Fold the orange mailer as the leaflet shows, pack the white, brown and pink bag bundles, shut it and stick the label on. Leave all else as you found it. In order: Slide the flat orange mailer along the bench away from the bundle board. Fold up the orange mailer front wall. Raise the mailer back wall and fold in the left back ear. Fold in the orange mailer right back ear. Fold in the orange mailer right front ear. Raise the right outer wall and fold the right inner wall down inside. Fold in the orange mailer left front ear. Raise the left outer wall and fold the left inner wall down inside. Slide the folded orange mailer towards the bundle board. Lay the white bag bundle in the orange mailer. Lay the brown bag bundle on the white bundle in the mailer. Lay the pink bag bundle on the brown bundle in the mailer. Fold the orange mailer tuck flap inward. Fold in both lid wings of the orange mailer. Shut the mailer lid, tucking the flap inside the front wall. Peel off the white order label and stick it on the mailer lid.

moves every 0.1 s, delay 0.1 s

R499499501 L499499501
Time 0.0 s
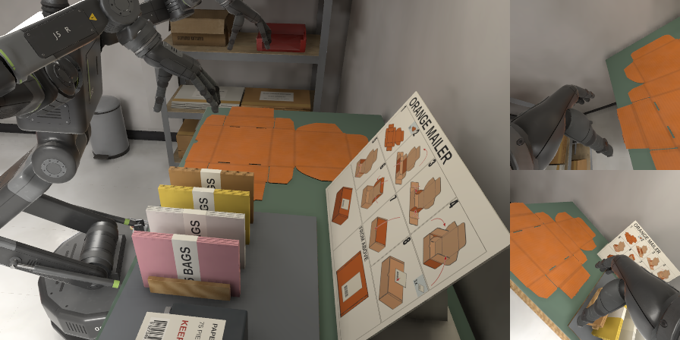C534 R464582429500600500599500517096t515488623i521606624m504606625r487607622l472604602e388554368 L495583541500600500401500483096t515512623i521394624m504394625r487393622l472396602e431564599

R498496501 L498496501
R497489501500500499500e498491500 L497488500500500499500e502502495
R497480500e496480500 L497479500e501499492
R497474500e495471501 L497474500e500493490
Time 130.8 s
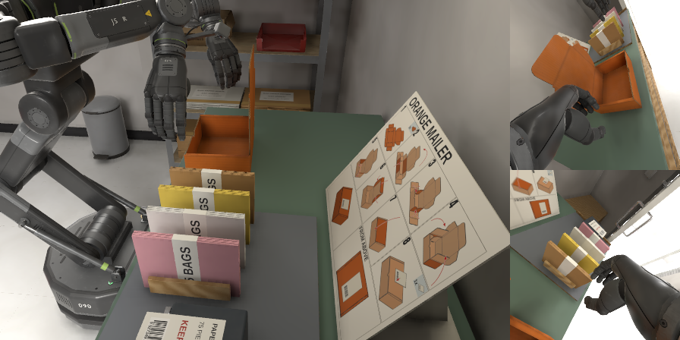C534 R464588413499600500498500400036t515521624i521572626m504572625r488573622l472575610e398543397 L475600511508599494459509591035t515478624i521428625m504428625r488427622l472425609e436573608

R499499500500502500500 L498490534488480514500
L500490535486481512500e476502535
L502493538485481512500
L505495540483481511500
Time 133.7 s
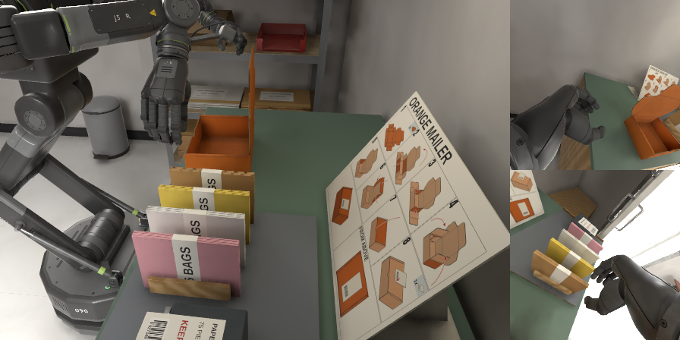C534 R463587406500600499489499401036t515521624i521572626m504572625r488573622l472575610e398541392 L479591562507549413400500492035t515479624i521428625m504428625r488427622l472425609e387566647

B497446500
B498445501
B498451501
L500500503500500500500 B498461501
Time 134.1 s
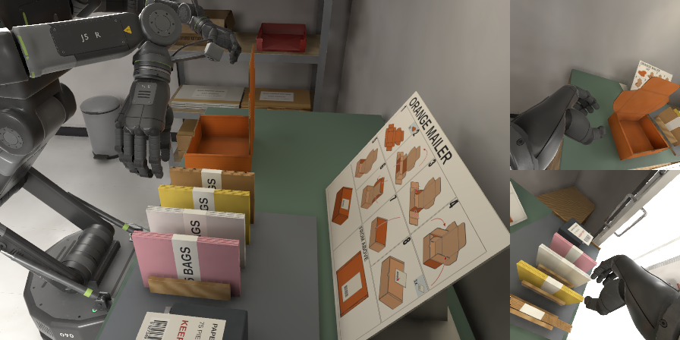C534 R459588380500600500489500401036t515521624i521572626m504572625r488573622l472575610e395541369 L475590536507550414400500492035t515479624i521428625m504428625r488427622l472425609e383566624

B498474501
B500488500
hold
hold
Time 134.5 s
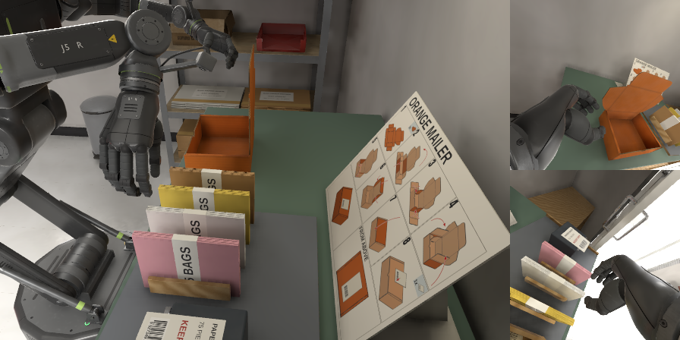C534 R458588370500600500489500401036t515521624i521572626m504572625r488573622l472575610e394541357 L473590526507550414400500492035t515479624i521428625m504428625r488427622l472425609e381566612

hold
hold
hold
hold
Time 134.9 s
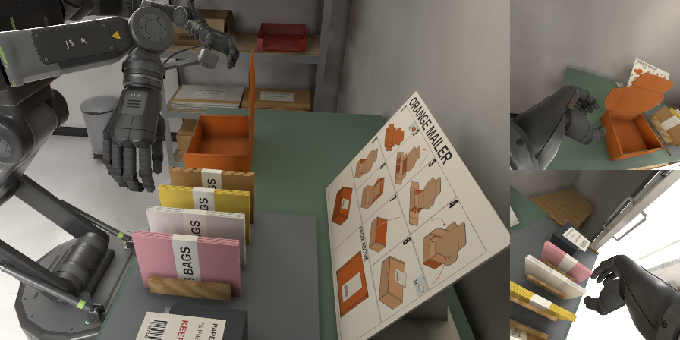C534 R459588372500600500489500401036t515521624i521572626m504572625r488573622l472575610e394541358 L474590528507550414400500492035t515479624i521428625m504428625r488427622l472425609e382566612

hold
hold
R514507499e509495507
R529515498e520491516
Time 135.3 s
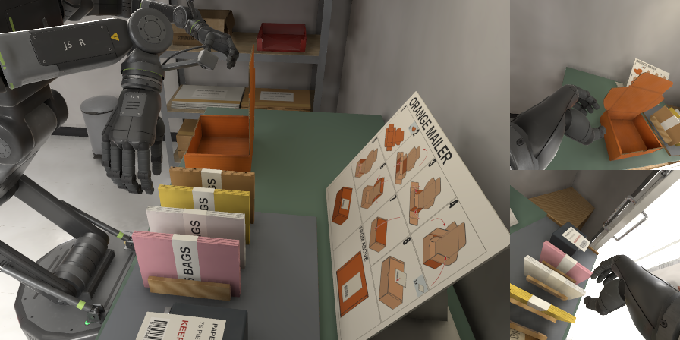C534 R459588371500600500489500401036t515521624i521572626m504572625r488573622l472575610e394541357 L474590528507550414400500492035t515479624i521428625m504428625r488427622l472425609e382566612

R536518497e524493520
R534520497t500503500i500498500m500498500r500498500l500498500e525502521
R524525498t500505500i500497500m500499500l500497500e518510515
R512529498500500499500t500502500m500498500r500498500l500499500e510512508
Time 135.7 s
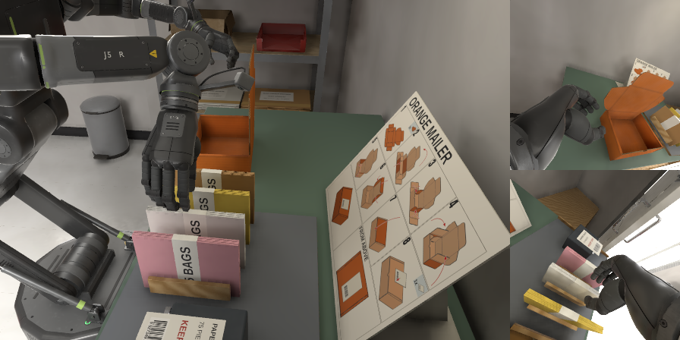C534 R474597370499600500489500401034t515523624i521571626m504571625r488572622l472574610e403539365 L474590528507550414400500492035t515479624i521428625m504428625r488427622l472425609e382566612

R503527499t500505500i500494500m500495500r500495500l500495500
R500519500
R499510500t500504500i500495500m500495500r500495500l500495500
Rm500499500r500497500l500497500
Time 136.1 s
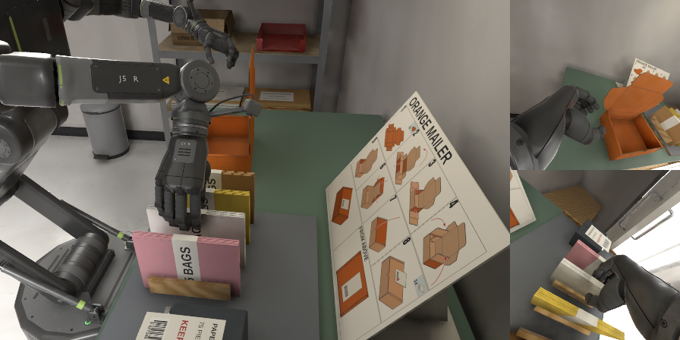C534 R476607370500600500489500401024t515527624i521566626m504567625r488567622l472569610e406544368 L474590528507550414400500492035t515479624i521428625m504428625r488427622l472425609e381566612

Rt500508498i500495499m500498500
Rt500504500i500497500m500496500r500496500l500496500
Rt500503500i500495500m500495500r500495500l500494500
Rt500501501i500495500m500495500r500495500l501494500
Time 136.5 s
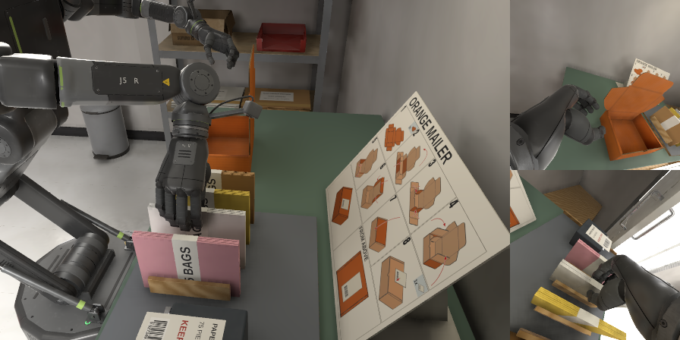C534 R476608370500600500489500401014t515533624i521561625m504563625r488563622l472565610e406545368 L474590528507550414400500492035t515479624i521428625m504428625r488427622l472425609e381566612

Rt500503500i500494500m500495500r500495500l501494500
Rt500504500i500499500m500495500r500495500l500494500
R499500500t500499500m500495500r500495500l500494500
Rt500505499i500495499m500499500r500499499
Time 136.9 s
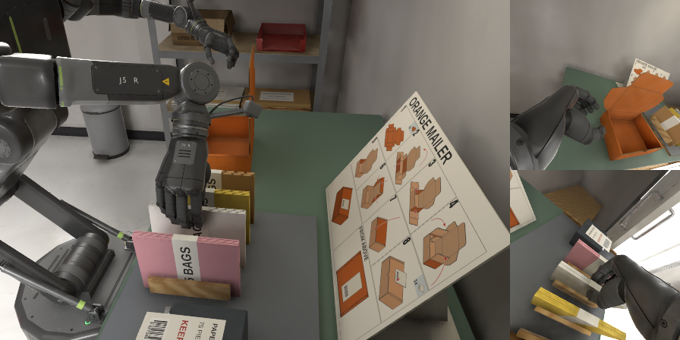C534 R476608370500600500489500401009t515534625i521558626m504558626r488557622l472558610e406545368 L474590528507550414400500492035t515479624i521428625m504428625r488427622l472425609e381566612

Rt501512496i500492497m500499498r500498499
Rt502519494i499490497m500498498
Rt502519493m500497498l500499499
Ri499490497l500498499
Rt501517494i500490496m500496499r500498499
hold
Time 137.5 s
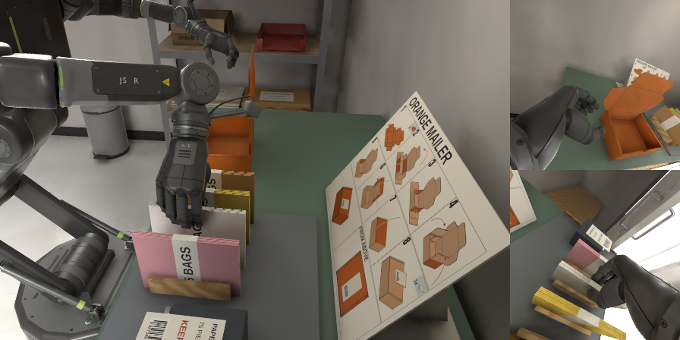C534 R476608370500600500489500401006t515535624i521556626m504556625r487556622l472554609e406545368 L474590528507550414400500492035t515479624i521428625m504428625r488427622l472425609e381566612

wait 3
R499487499
R499473499
R499457500
R498447500
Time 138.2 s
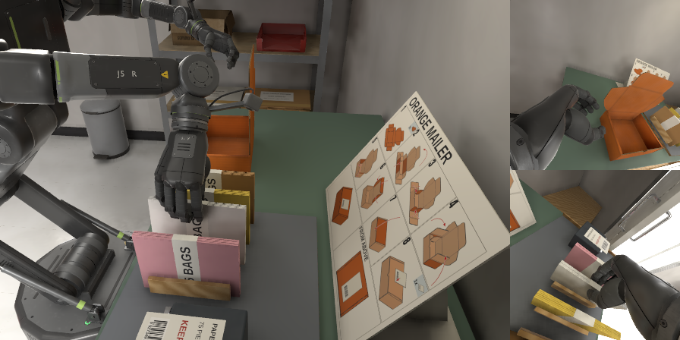C534 R476603370500600500489500401006t515535624i522556626m504556625r487556621l472554609e406543367 L474590527507550414400500492035t515479624i521428625m504428625r488427622l472425609e381566612

R499443500e498473504
R499445501e498465508
R498449506499497499500e495463508
R496455514499493499500e493467507
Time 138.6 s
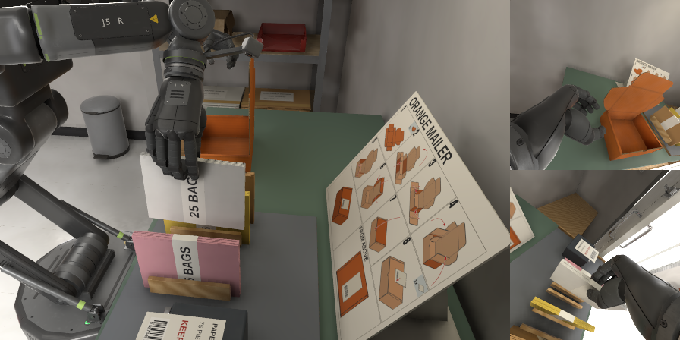C534 R476580370500600500489500401006t516536624i522556626m504556625r487555621l472553609e404531369 L474590528507550414400500492035t515479624i521428625m504428625r488427622l472425609e381566612

R492472529497486498500e490472504
R489487543496480496500e489480500
R487496551495476495500e492488499
R487499554495474495500e495492500
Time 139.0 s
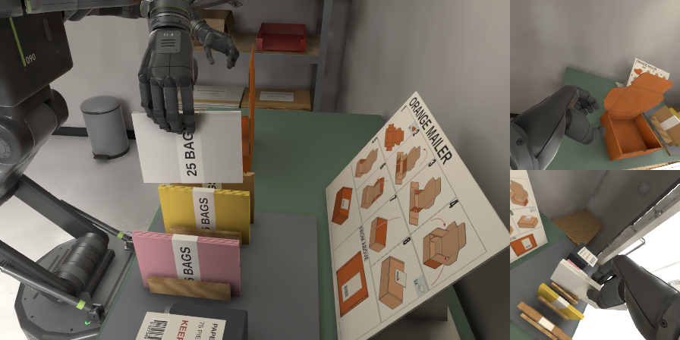C534 R473567382504600496509496400006t516536624i522556626m504556625r487555621l472553609e400519370 L474590528507550414400500492035t515479624i521428625m504428625r488427622l472425609e381566612

R487500555495473495500i499489496l501499500e498492503
R487501555495472495500e501493505
R490503554495473495500e505495508
R493506554495473495500e510497512
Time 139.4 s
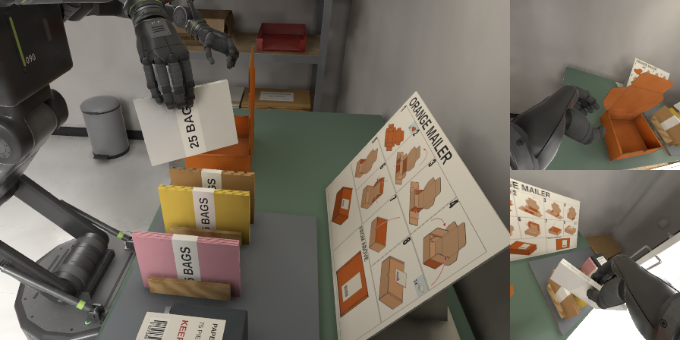C534 R468567406515599491547485413006t516536624i522556626m504556625r487555621l473553609e399515371 L474590528507550414400500492035t515479624i521428625m504428625r488427622l472425609e382566612

R499511555495473495500e514499516
R504514554495473495500e518504518
R508518553495473495500e521511518
R511519552496473495500e520511519
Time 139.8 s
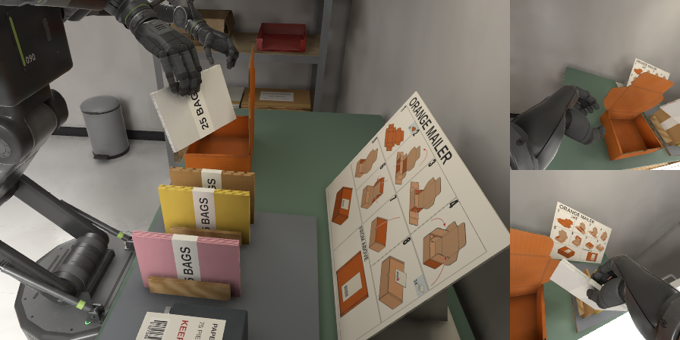C534 R468571427525596491573475436006t516536624i522556626m504556625r487555621l473553609e405515379 L474590528507550414400500492035t515479624i521428625m504428625r488427622l472425609e382566612

R512521552496472495500
R512521551495473494500
R512521552495473494500e519514524
R511519548496475495500e516513522
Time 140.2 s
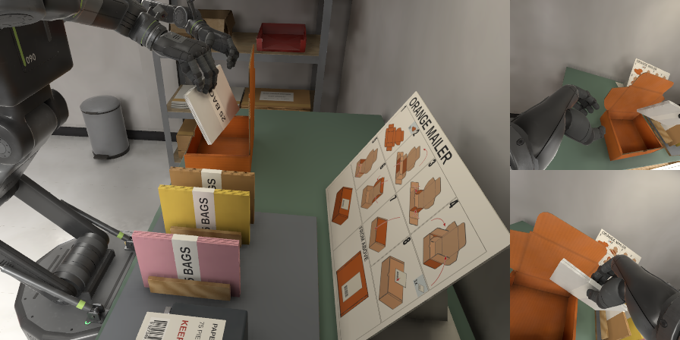C534 R473580451534594496590466473006t516536624i522556626m504556625r487555621l473553609e414521388 L474590528507550414400500492035t515479624i521428625m504428625r488427622l472425609e382566612

R507511529498484496500e509508513
hold
Rt499516494i498488495l499499500
hold
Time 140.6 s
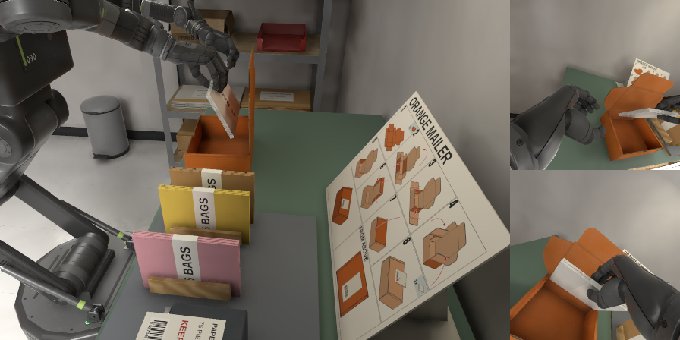C534 R477587468541591502591459502006t516536624i522556626m504556625r487555621l473553609e419524394 L474590528507550414400500492035t515479624i521428625m504428625r488427622l472425609e382566612

R500499499500500500500
hold
R502508499499500500500l501500500
R507524499498500500500
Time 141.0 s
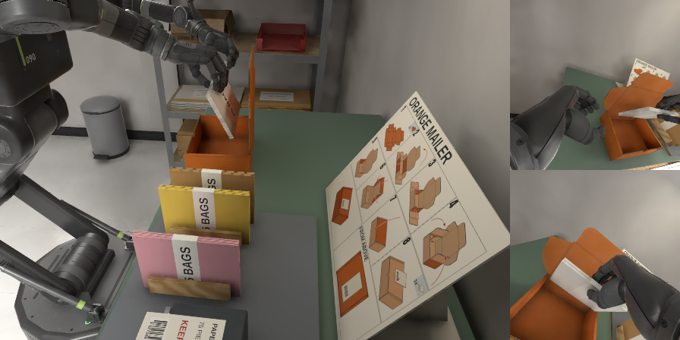C534 R477587468541591502591459502005t515536624i520556626m504556625r487555621l471553610e419524394 L474590528507550414400500492035t515479624i521428625m504428625r488427622l472425609e382566612

R510536498498500500500e511523511
R512539498498500500500e511525512
R510533499498500499500e508522511
R507526499e507518510
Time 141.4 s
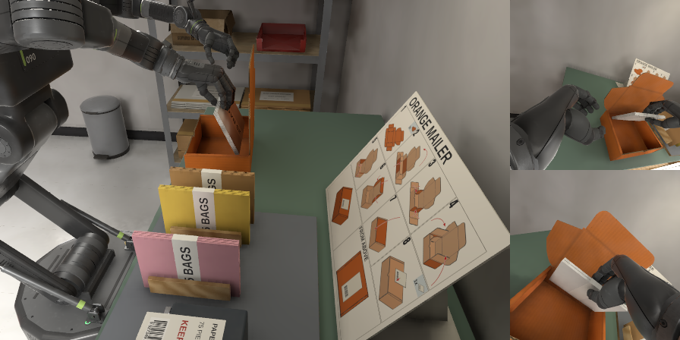C534 R480598468540592500592460503005t515536624i520556626m504556625r487555621l472553610e422532397 L474590528507550414400500492035t515479624i521428625m504428625r488427622l472425609e382566612

R505518499
R504516499
R503508499500500500500t500508498i500494498m500498499
R499505499t500499500i500499500m500499500r500500501
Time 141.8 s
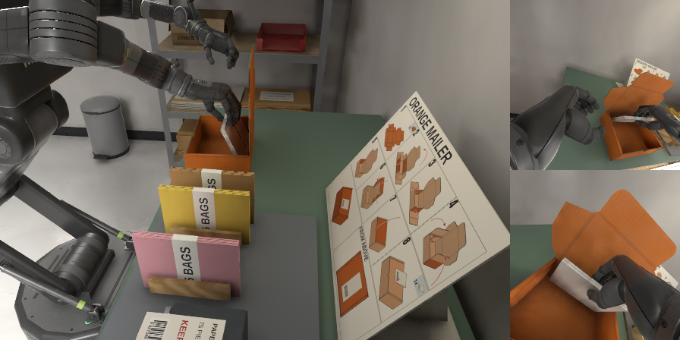C534 R485610468541591498591459503005t515536624i520556626m504556625r487555621l472553610e425539400 L474590528507550414400500492035t515479624i521428625m504428625r488427622l472425609e382566612

R498501500i500501500m500501500r500501500l500501500
R497500500t500499500i500502500m500502500r500502500l500502500
R497501500t500501500i500500499m500501500r500501499l500501500
R497502500500501502500t500501500i500500499m500501500r500501500l500501500
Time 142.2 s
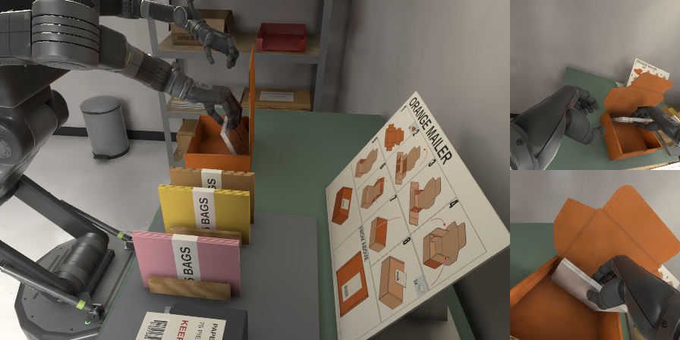C534 R484612468541591498591460503010t515533624i520558626m504557625r487556621l472554610e425540400 L474590528507550414400500492035t515479624i521428625m504428625r488427622l472425609e382566612

R496503500500501503500t500496500i500506500m500506500r500506500l500506500
R496503500501501503500t500489499i500513500m500511500r500509500l500515500
R496504500501501504500t500495499i500506500m500505500r500506500l500508500
R496505499501501505500t500493500i501505500m500506500r500508500l501509500
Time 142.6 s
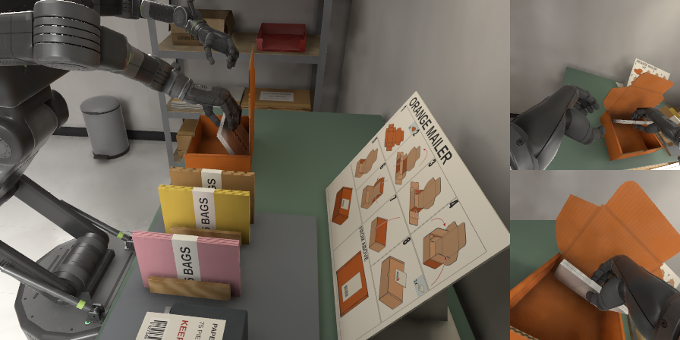C534 R483614468537593498593463502021t515529624i520565626m503564625r487562621l472561610e425541400 L474590528507550414400500492035t515479624i521428625m504428625r488427622l472425609e382567612

R496506499501501506500l501507499
R496507499501501506500t500490500i501507500m500509500r500510500l501510500e500498502
R496508499501501506500t500494500i500504500m501504500r500505500l500506500
R496509499501501507500t500490500i500508500m501508500r500508500l500508500
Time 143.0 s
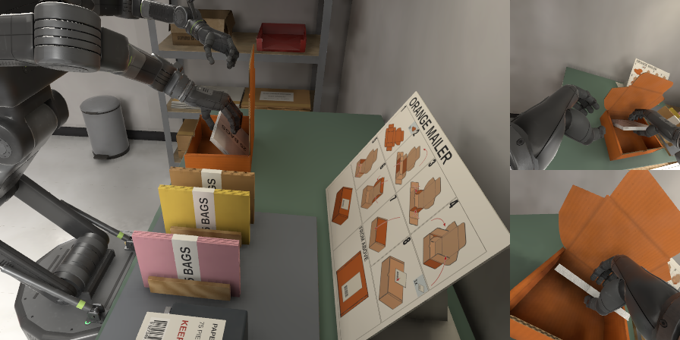C534 R481617468529596499596471500035t515520624i521571626m503571625r487571621l473573609e425541401 L474590528507550414400500492035t515479624i521428625m504428625r488427622l472425609e382566612

R495511499501501507500t500496500i500504500m500504500r500504500l500504499
R495509499501501506500t500492500i500508500m500508500r500508500l500508500
R495510499500502506500t500496500i500504500m500504500r500504500l500504500
R496511499500501506500t500491499i500508500m500508500r500508500l500508500
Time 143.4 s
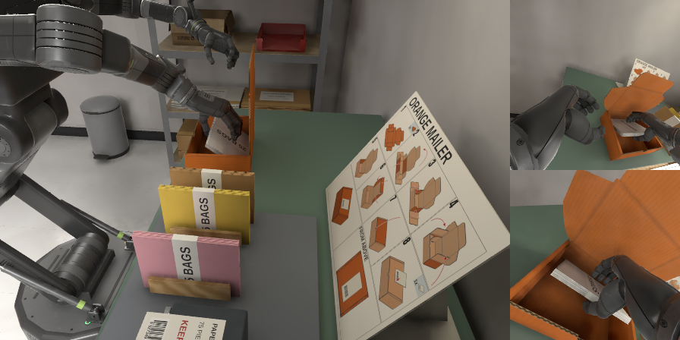C534 R479622468519598499598481498052t515511624i521578626m504578625r487579621l473581609e425543401 L474590528507550414400500492035t515479624i521428625m504428625r488427622l472425609e382566612

R497511499501501506500t500495499i500504500m500504500r500504500l500504500
R497510499501501505500t500491500i500508500m500508500r500508500l500507499
R497510499501501505500t500495500l500504499
R496511499500500505500t500490500i500509500m500509500r500510500l500508497e502503505
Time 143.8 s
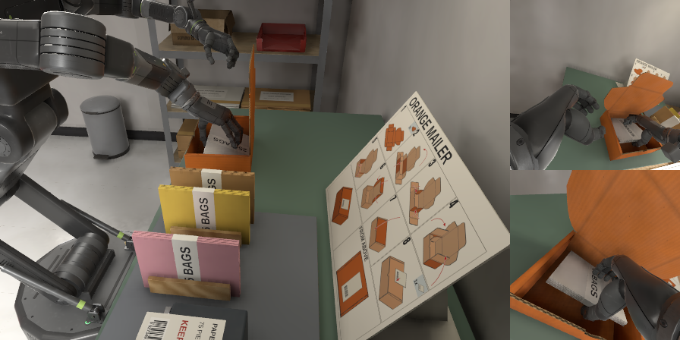C534 R478627468511599500599489496069t515502624i521586626m504586625r487586621l472589609e426545402 L474590528507550414400500492035t515479624i521428625m504428625r488427622l472425609e382566612

R497508499500500504500t501488499i500510500m500512500r500512500l500509496
Rt500493500i500509500r500509500
Rt500500501r500505500
R499499499t500504501
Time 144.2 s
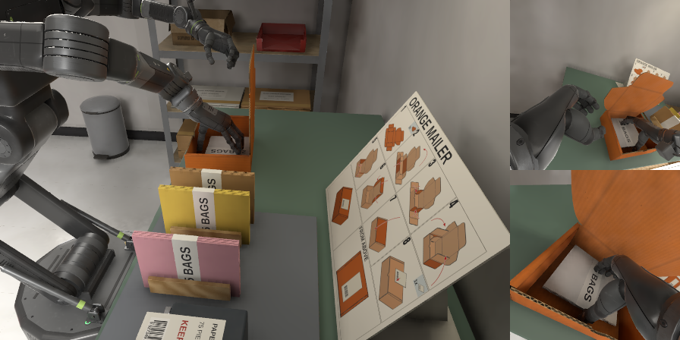C534 R477631468505600500600495496095t515489623i521599626m504599626r487600621l473598606e426546403 L474590528507550414400500492035t515479624i521428625m504428625r488427622l472425609e382566612

hold
hold
R499499499
R499499498
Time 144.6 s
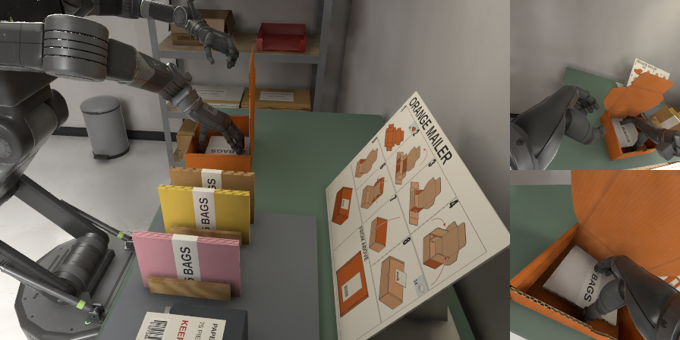C534 R477631468505600500600495496092t515493625i521600626m504601625r487601622l473599605e426546403 L474590528507550414400500492035t515479624i521428625m504428625r488427622l472425609e382566612

hold
hold
hold
R500476499t500505500i500496500m500495500r500495500l500498501
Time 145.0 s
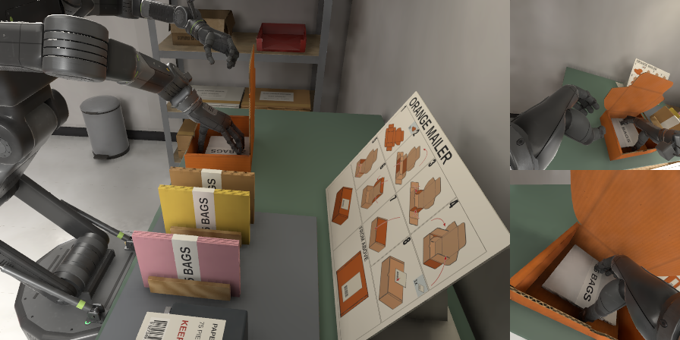C534 R477631468505600500600495496093t515493624i521600626m504601625r487601622l473599605e426546402 L474590528507550414400500492035t515479624i521428625m504428625r488427622l472425609e382566612

R500454499500501500500t500508500i500493500m500493500r500492500l500496502e495471493
R499447495500504500500t500505500i500492500m500495500r500495500l500496502e493465492
R497452489500507501500t500505500m500494500r500495500l500496502e492469492 Le500501500
R496457477500515502500t500505500i500497500r500495500l500496502e490473488
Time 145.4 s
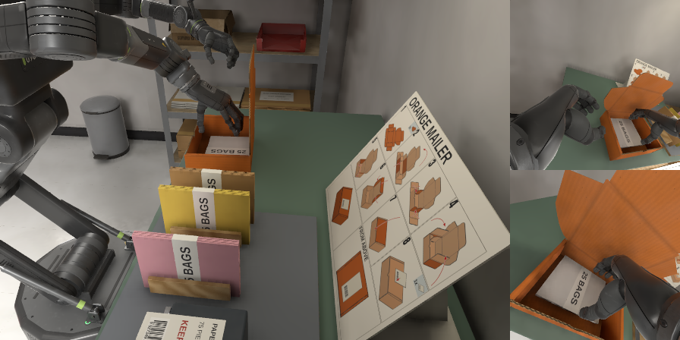C534 R477613466505600500600495492079t515500624i521592626m504594625r487595622l473595607e424537400 L474590528507550414400500492035t515479624i521428625m504428625r488427622l472425609e381566612

R494460467501523502500t500507500i500495500m500493500r500493500l500494502e489476487
R492464462501526502500t500510500i500491500r500495500e488479486
R492466460500527502500t500506500i500490500m500493500r500493500l500496500e488481487
R494471459500528502500i500496500l499499499e489484489
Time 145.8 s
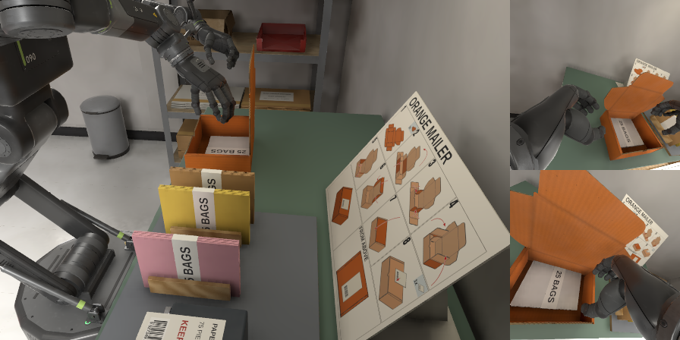C534 R474597452502600500592498460062t515509625i521584626m504587625r487587621l473586610e419526394 L474590528507550414400500492035t515479624i521428625m504428625r488427622l472425609e382566612

R496476459500528501500t500503500i500496500m500495500r500495500l499498499
R499484460500528501500t500504500i500495500m500495500r500495500l499496498
R502490459500529501500m500495500r500495500
R504497459500528501500t500504500i500496500m500495500r500495500l500500499
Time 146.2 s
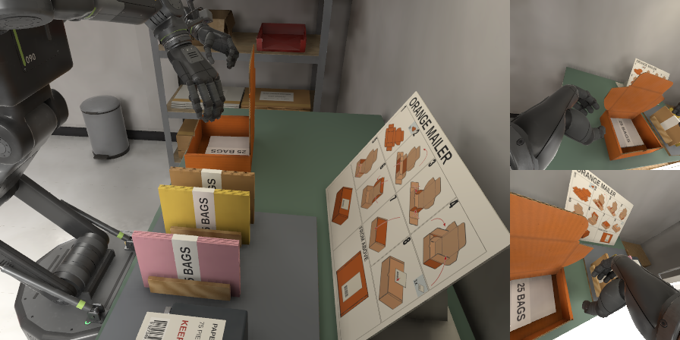C534 R473588435501600500567500426051t515513625i521578626m504580626r487580622l473580610e415521389 L474590528507550414400500492035t515479624i521428625m504428625r488427622l472425609e382566612

R505501459500527500500t500504500i500497500m500495500r500495500l500498500e498502495
R506502459499527500500t500504500l500497500
R507502459499528500500t500504500i500498500m500497500r500497500l500496500
R506504461500528500500i500497499
